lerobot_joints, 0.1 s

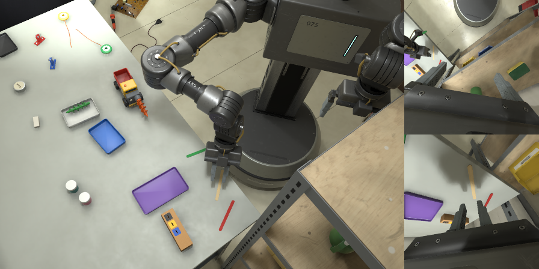R joints 84 40 -88 115 -79 -33 157, 570 -238 795, 51 4 -86, -7 100 0, 26. L joints 159 -3 -138 96 -28 64 -164, 455 43 1120, 0 0 -100, 0 100 0, 110. Torso joints 595. Camera 1017 -275 1931, -46 -4 -89, -21 98 7
{"right_j1.pos": 84.2, "right_j2.pos": 40.1, "right_j3.pos": -87.8, "right_j4.pos": 115.5, "right_j5.pos": -79.0, "right_j6.pos": -33.2, "right_j7.pos": 157.3, "right_grip.pos": 23, "left_j1.pos": 159.0, "left_j2.pos": -3.1, "left_j3.pos": -137.8, "left_j4.pos": 95.5, "left_j5.pos": -27.8, "left_j6.pos": 64.1, "left_j7.pos": -164.4, "left_grip.pos": 100, "t1.pos": 595.5}

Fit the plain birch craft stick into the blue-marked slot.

{"right_j1.pos": 86.2, "right_j2.pos": 36.5, "right_j3.pos": -95.5, "right_j4.pos": 117.6, "right_j5.pos": -79.0, "right_j6.pos": -36.1, "right_j7.pos": 168.5, "right_grip.pos": 23, "left_j1.pos": 159.0, "left_j2.pos": -3.1, "left_j3.pos": -137.7, "left_j4.pos": 95.6, "left_j5.pos": -27.8, "left_j6.pos": 64.0, "left_j7.pos": -164.3, "left_grip.pos": 100, "t1.pos": 596.1}
